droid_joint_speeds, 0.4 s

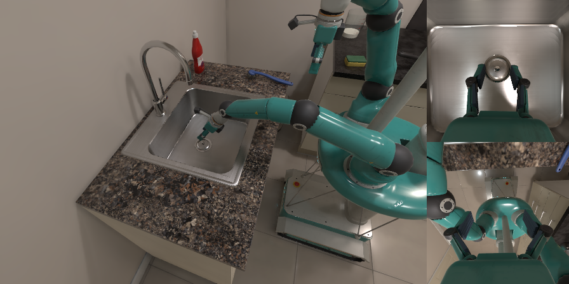R joints -51 32 51 -13 112 48, 369 45 1195, 0 0 -100, 0 -100 0, 96. L joints -5 60 59 -35 31 21, 763 151 837, 56 -3 -83, -6 -100 0, 51. Torso joints 468. Camera 442 746 1583, 26 -58 -77, -94 -34 -6

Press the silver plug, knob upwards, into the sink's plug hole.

[0.00, 0.00, -0.01, 0.00, 0.00, 0.00, 0.00, -0.14, -0.52, 0.31, 0.08, 0.24, -0.02, 0.37, 0.000]
